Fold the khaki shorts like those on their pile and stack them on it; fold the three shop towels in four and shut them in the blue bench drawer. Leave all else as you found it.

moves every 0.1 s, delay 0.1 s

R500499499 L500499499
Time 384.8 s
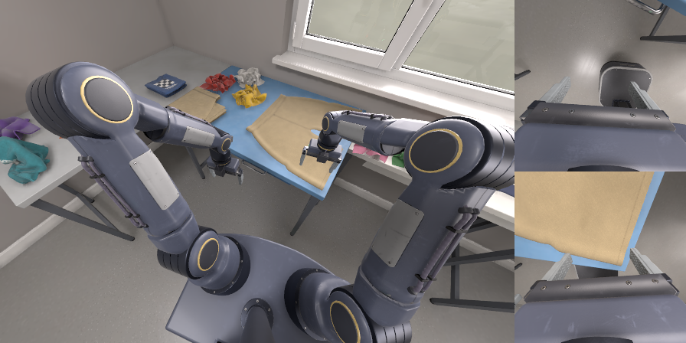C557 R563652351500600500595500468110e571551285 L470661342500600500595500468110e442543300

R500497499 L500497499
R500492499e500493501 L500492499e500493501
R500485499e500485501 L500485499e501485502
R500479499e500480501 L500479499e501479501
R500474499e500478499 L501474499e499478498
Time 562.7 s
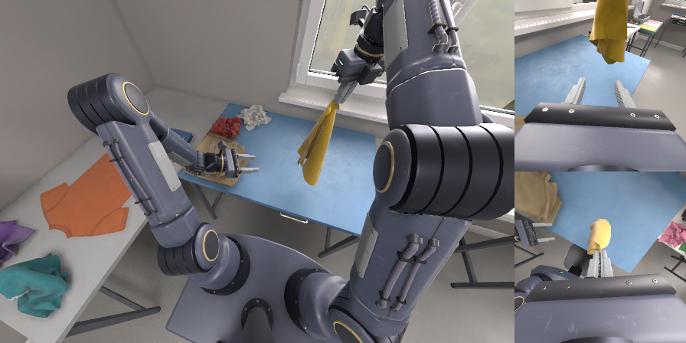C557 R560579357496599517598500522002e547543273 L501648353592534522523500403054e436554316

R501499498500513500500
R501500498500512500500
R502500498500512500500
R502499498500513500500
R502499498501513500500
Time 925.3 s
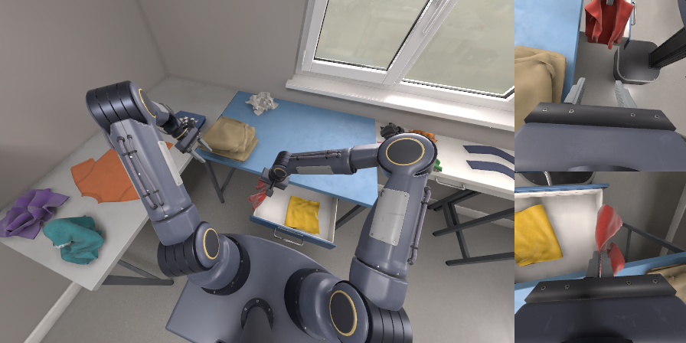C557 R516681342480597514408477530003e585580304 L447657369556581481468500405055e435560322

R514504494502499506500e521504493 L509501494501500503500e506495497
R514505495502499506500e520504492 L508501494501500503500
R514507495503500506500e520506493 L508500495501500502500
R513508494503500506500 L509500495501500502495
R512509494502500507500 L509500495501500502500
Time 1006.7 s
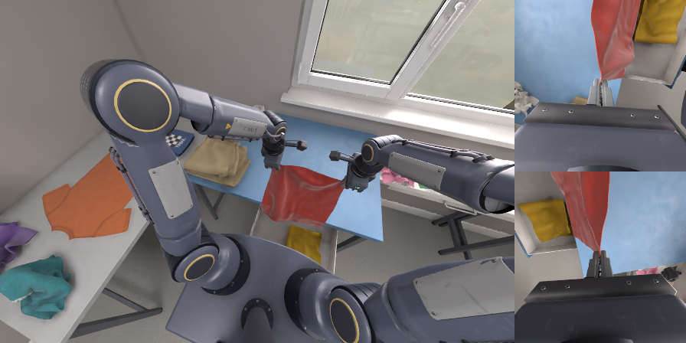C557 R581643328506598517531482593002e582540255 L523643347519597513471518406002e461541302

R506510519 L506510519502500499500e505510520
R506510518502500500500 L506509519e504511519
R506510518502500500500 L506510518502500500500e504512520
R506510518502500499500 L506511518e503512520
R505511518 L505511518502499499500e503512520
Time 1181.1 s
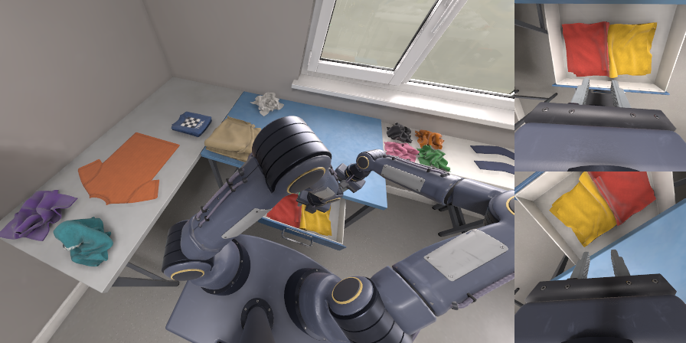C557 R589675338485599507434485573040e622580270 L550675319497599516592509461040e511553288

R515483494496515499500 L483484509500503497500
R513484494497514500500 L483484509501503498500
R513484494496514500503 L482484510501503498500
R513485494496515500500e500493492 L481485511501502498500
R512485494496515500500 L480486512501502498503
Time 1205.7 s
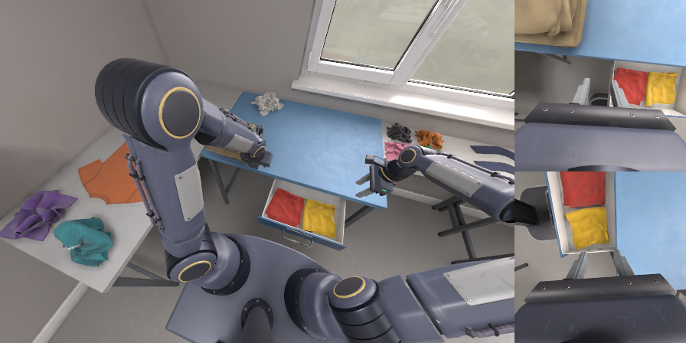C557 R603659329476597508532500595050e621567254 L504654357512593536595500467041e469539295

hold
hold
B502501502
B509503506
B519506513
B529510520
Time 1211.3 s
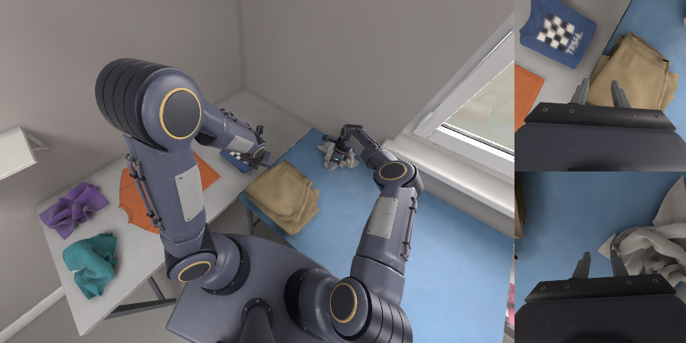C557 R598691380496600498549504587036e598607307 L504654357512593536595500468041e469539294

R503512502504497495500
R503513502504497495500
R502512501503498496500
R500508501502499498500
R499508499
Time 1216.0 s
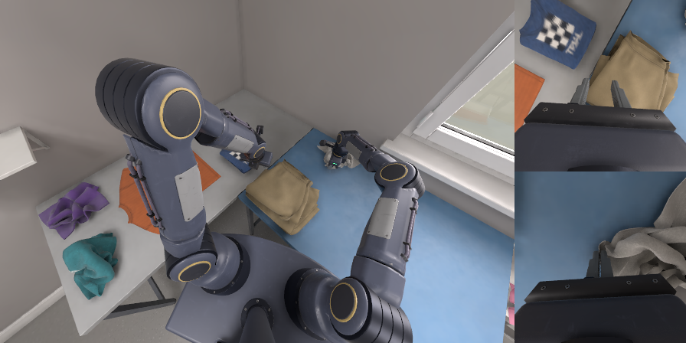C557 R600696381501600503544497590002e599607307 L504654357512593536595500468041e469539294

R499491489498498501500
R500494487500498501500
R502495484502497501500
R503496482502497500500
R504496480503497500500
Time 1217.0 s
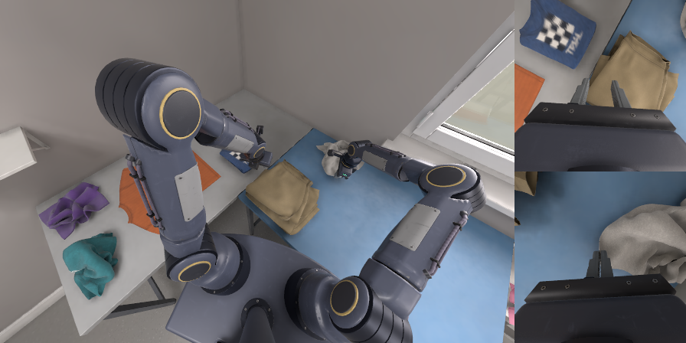C557 R603692363499600510535491593002e611592293 L504654357512593536595500468041e469539294

R504498475504497501500
R503498476504497501500
R503498477504497500500
R503498477503497500500
R503498477503497500500
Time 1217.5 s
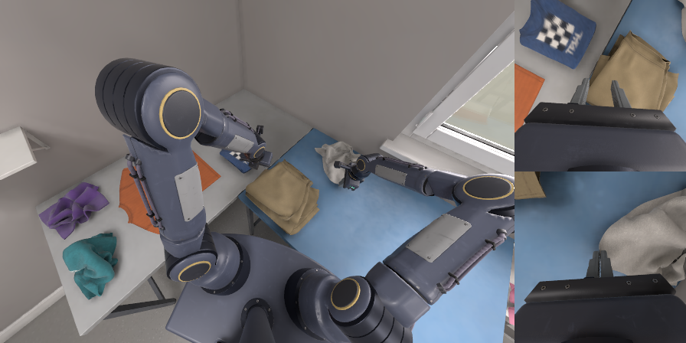C557 R605691349498598517530484594002e619583280 L504654357512593536595500468041e469539295

R503498478503497500500
R504499477502497500500
R504499477502497500500
R503499476503498500500
R503499476503498500500
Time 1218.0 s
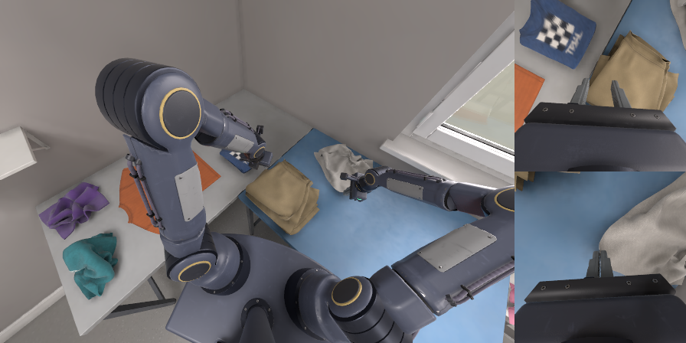C557 R607690337497597522525479595002e621578270 L504654357512593536595500468041e469539295

R503498476503497500500
R503498476503497500500
R503499475502498500500
R502500477502498500500
R501499486
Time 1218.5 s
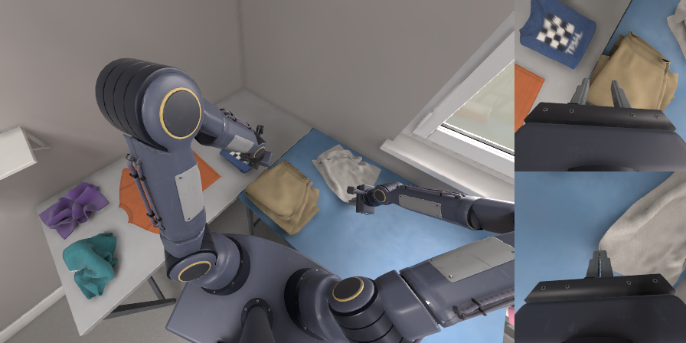C557 R609690325495596527521475594002e622573261 L504654357512593536595500468041e469539295

R500499494
hold
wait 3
R499499501 B500500499
R497499502500499500500 B500500497
R496500503 B500500495
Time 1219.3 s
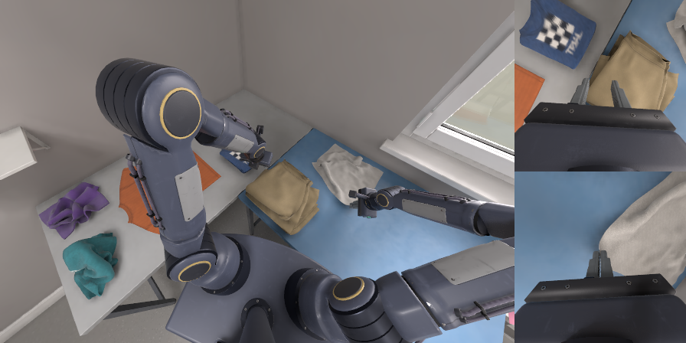C557 R609690324495596527521474594002e622573260 L504654357512593536595500468041e469539295

R495500505501498500500 B500500493
R493499507501498500500 B500500491
R491499508500498500500 B499499489
R490499509500497500500 B499499487
R490499510500497500500 B499499486
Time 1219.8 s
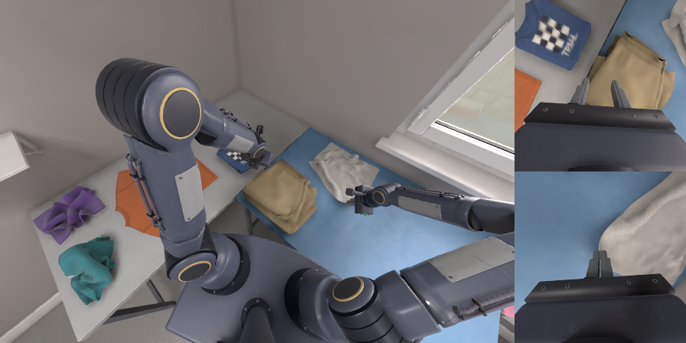C557 R606690328494596527517474595002e622574263 L504654357512593536595500468041e470539295

R488499513500497500500 B500500484
R487499513500496500500 B500500483
R485499514500496500500 B499499481
R484499514501496500500 B499499479
R483499515501495500500e498508513 B499499478
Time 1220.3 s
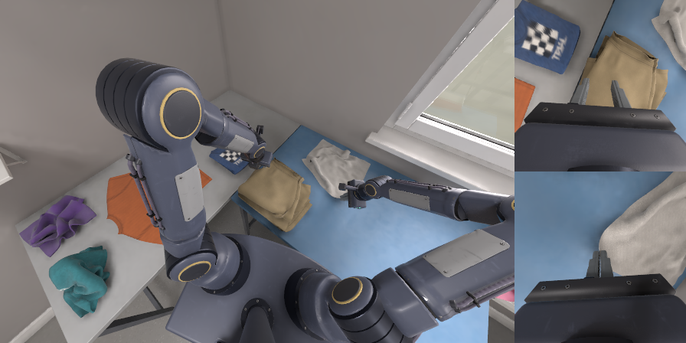C557 R600690334492596526512475596002e621576268 L504654357512593535595500468041e469539295

R483499516500495500500e498509513 B499499477
R482499515500495500500e496507514 B499499477
R481499515500495500500e495507515 B499499476
R480499516501495499500e494507516 B499499476
R480499516501495500500e493507516 B499499475
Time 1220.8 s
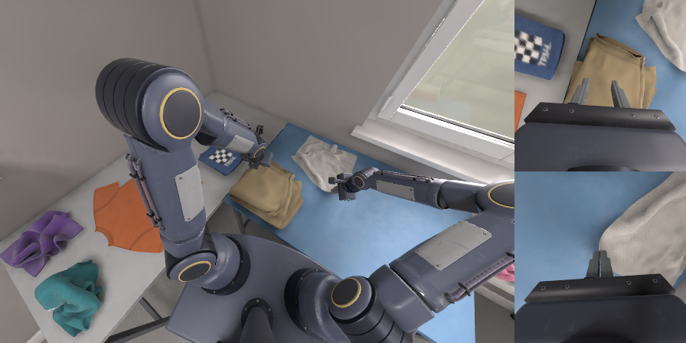C557 R591690343490596526503474597002e619579276 L504654357512593536595500468041e469539295

R480499515500495500500e493507515 B499499475
R480499514500495500500e493508515 B499499476
R480499513500495500500e493507514 B499499477
R480499512500496500500e493507514 B499499478
R480499512501496500500 B499499478
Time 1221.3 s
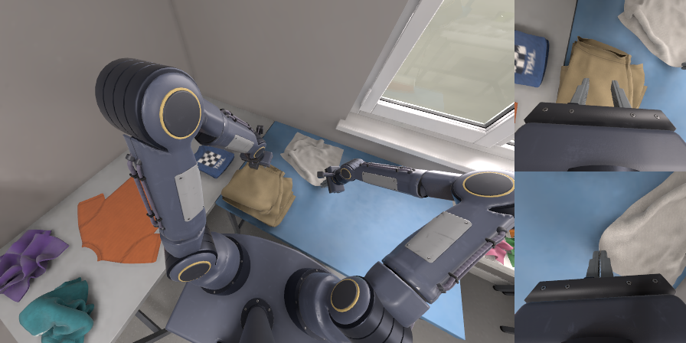C557 R580690352487596525493474596002e615583284 L504654357512593536595500468041e470539295

R481500511501496500500 B499499479
R482499511500495500500 B499499479
R483499509500496500500 B499499481
R484499509500496500500 B499500482
R485499507500497500500 B500500484
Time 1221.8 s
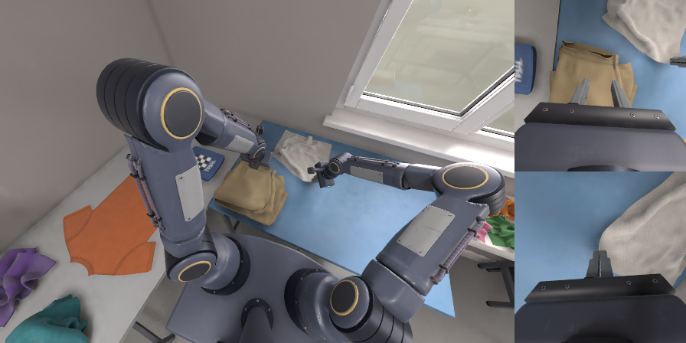C557 R570690358485596524486474596002e611586290 L504654357512593536595500468041e470539295

R486499506501497500500 B500499486
R488499506501497500500 B500499487
R491500504500498500500 B499500489
R492499503500499500500 B499500491
R493499502500499499500 B500500494
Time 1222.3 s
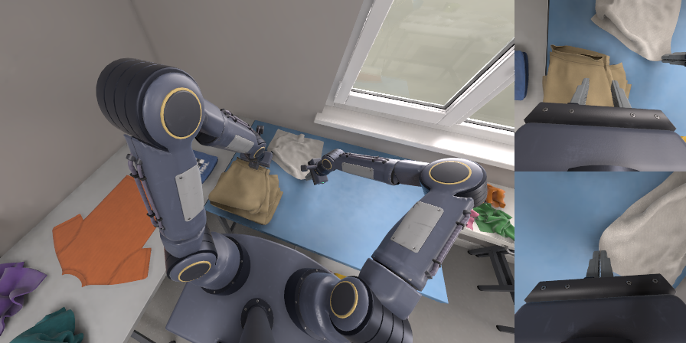C557 R564691361484596523482474595002e607588294 L504654357512593536595500468041e469539295

R496499501 B500500496
R498500501500499500500 B500500497
hold
hold
hold
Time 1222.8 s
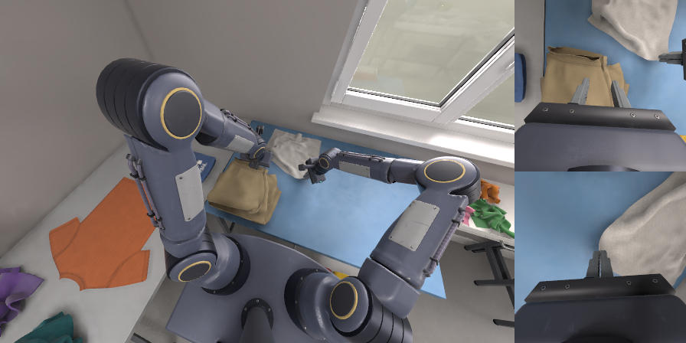C557 R563691362484596523480474595002e607588295 L504654357512593536595500468041e469539295

L498499504498508501500
L497499509496516502500
L497499511495518502500
L498499510495518502500
L498499510496519503500
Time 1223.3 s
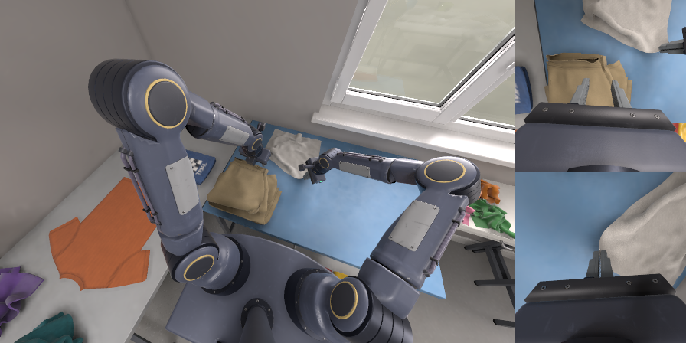C557 R563691362484596523480474595002e607588295 L504654360516595527585500448041e460542303

L497499510496519503500
L498499510496518503500
L498499511497518503500
L499500511498518503500
L499500510498518504497
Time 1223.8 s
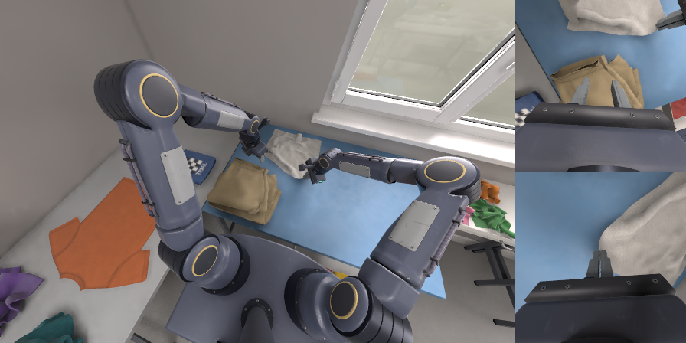C557 R563691362484596523480474595002e607588295 L502654366518597514563500422041e455547311

L499499510498519504500
L499499510498519504500
L499499511498518504500
L499500510499517504500
L500500510499517503500
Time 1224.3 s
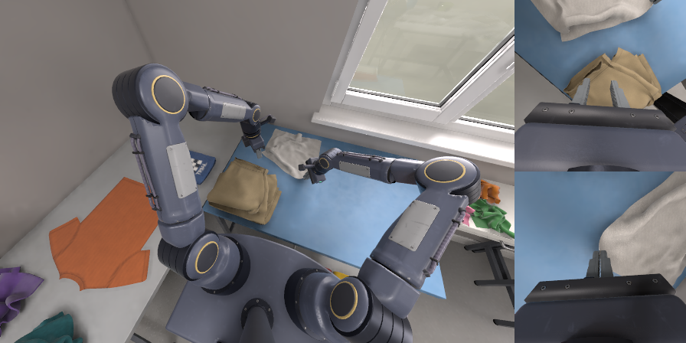C557 R563691362484596523480474595002e607588295 L502654373514599505533500406038e456552318

L500499510499517503500
L501499510500518503500
L501499510500518503500
L502500510500518503500
L502501510501517503500
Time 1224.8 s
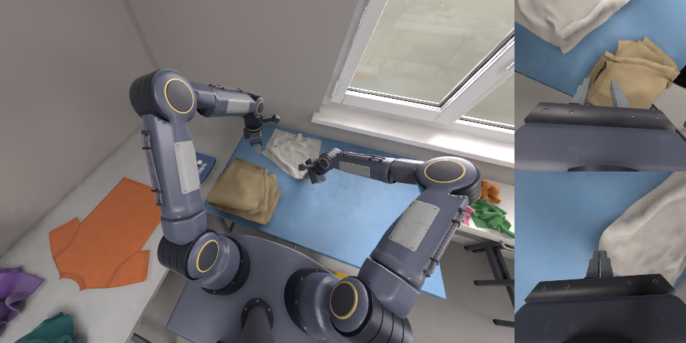C557 R563690362484596523480474595002e607588295 L503654378509600499500499400038e457557324

L502502510501517502500
L502503511501518502500
L502504511500518502500
L503505511501518502500
L503506512501518502500
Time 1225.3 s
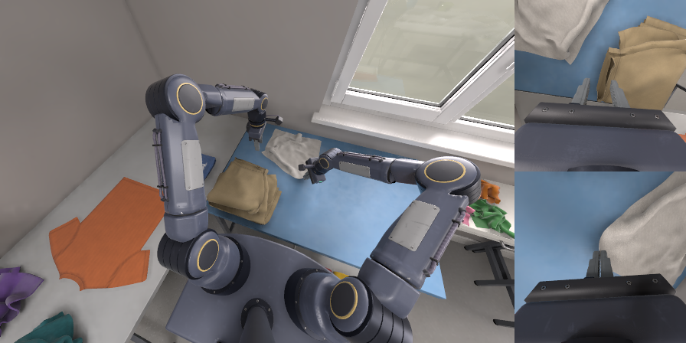C557 R563690362484596523480474595002e607588295 L504656385504600498468500405038e460562330

L502507511501518503500
L502508511502518502500
L503509511502518501500
L502510511502517501500
L502510511502517502497
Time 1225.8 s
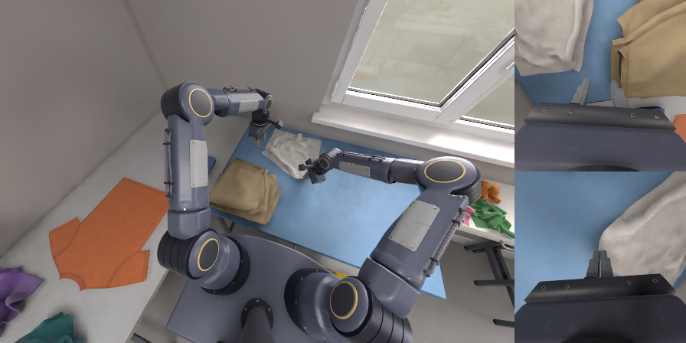C557 R563690362484596523480474595002e607588295 L505661391500600500438500422038e462569335

L503510512502517502497
L504511511501517501500
L503512510501517501497
L502512510502517501500
L503511510502516500500
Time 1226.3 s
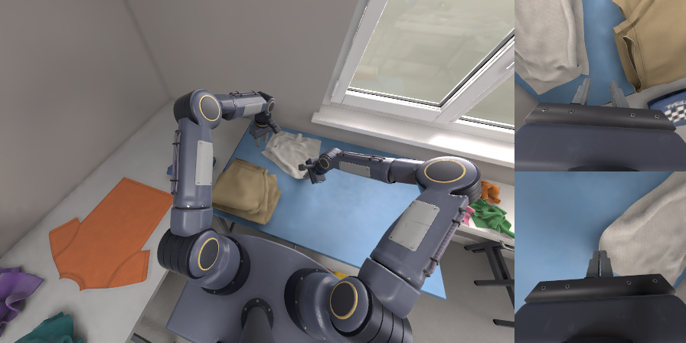C557 R563690362484596523480474595002e607588295 L507667398498600502416499446035e465577340

L503512510501515500500
L502512510501515500500
L503512508501515500500
L503512507501515500500
L502512508501514500500
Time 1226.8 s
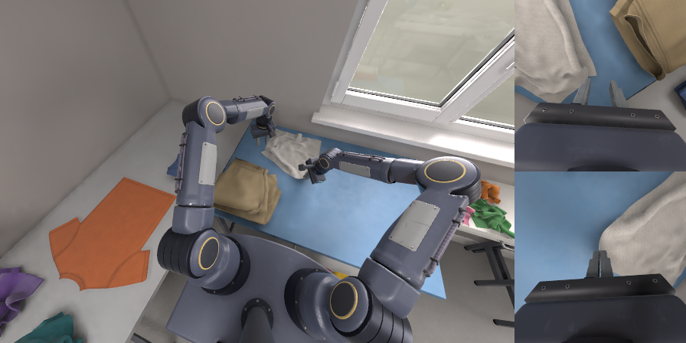C557 R563690362484596523480474595002e607588295 L509673403499600504405500469035e466583343

L502513508501513500500
L503514506500513500500
L503514506500513500500
L502515506500512500500
L502516505501511500500
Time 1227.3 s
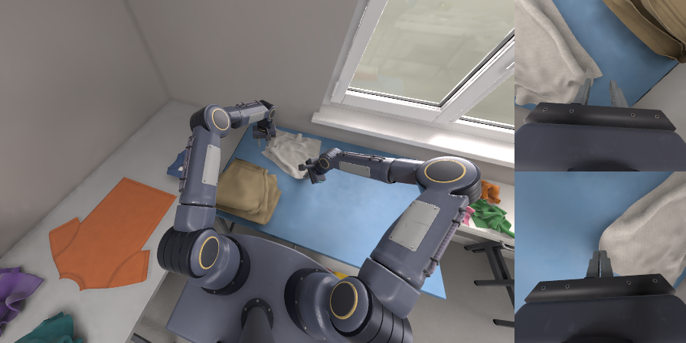C557 R562690362484596523480474595002e607588295 L510682407500600505400500496035e468593346

L502517504501511500500
L502517504500511500500
L502516504500510500500
L501510502
L500503500501502500500
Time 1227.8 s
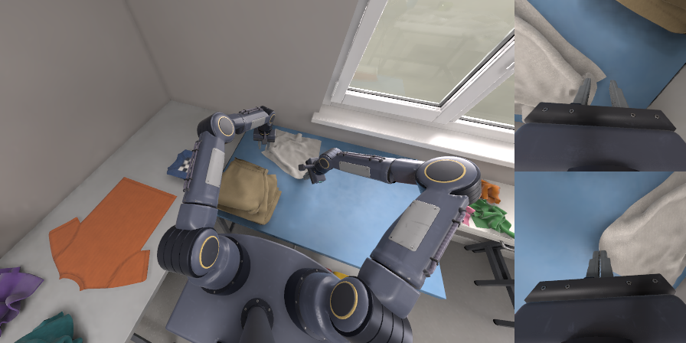C557 R562691361484596523480474595002e607588295 L511691410500600504401500515035e470600348

hold
hold
hold
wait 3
L494504499498502498500
L488508499497504496500
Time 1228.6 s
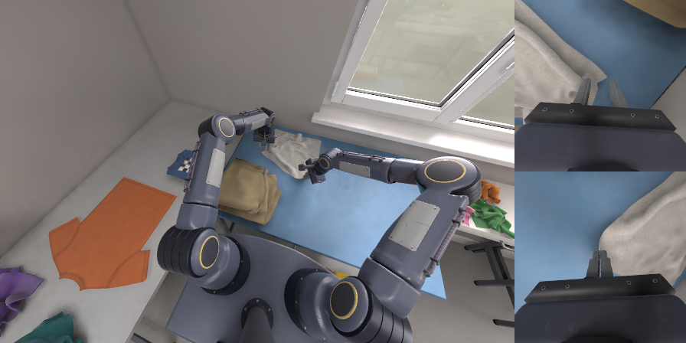C557 R562690362484596523480474595002e607588295 L510692410501600504401501517035e469601349

L487510499497504497500
L492508499498503498500
L496508499
L498507499
L500505499
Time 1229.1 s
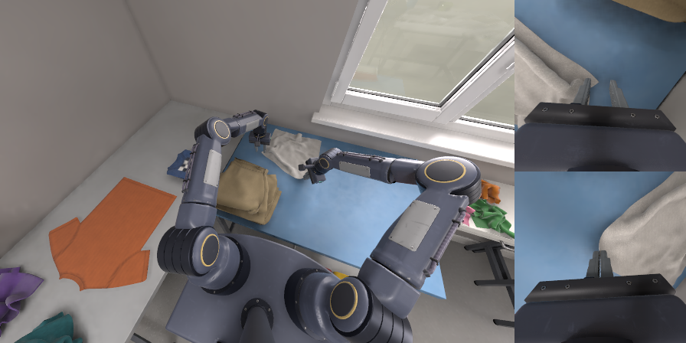C557 R563690361484596523480474595002e607588295 L507697410505600501402505521035e465605349

L500503499
L501501498
L501500498
L503499498
L504499498
